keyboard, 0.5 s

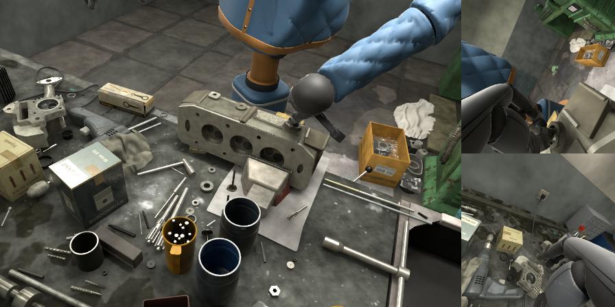R -237 281 800, 0 100 0, -87 0 -49, 96, tips 17 -13 122, 29 106 124, 6 107 125, -18 107 121. L 196 462 649, -24 89 39, -55 20 -81, 0, tips 19 -36 123, 25 -61 125, 6 -45 63, -14 -43 56. Camera 647, 6 68 73, 100 -9 0

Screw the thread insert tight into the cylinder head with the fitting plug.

L> w2 e46 thumb -1 1 1
